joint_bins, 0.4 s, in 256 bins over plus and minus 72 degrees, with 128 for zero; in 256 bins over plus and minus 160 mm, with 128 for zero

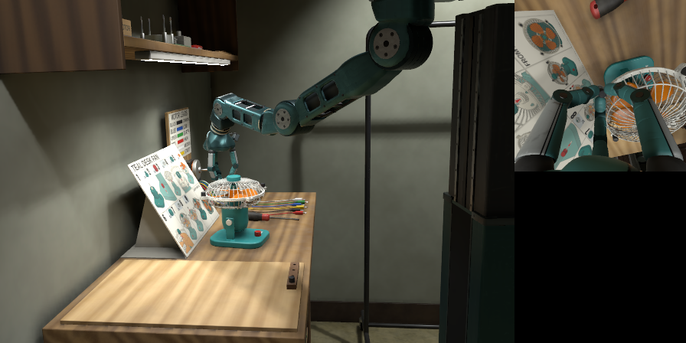R joints 46 55 48 -12 -64 -162, 507 -464 174, 0 0 -100, -47 88 0, 10, tips 0 -11 152, 14 8 152, -12 7 152. Torso joints 772. Base. Camera 382 1102 495, 1 -98 -19, -100 0 -3

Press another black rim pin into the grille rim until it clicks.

128 128 127 128 128 128 0 128 128 128 128 127 127 128 128 129 128 128 128 128
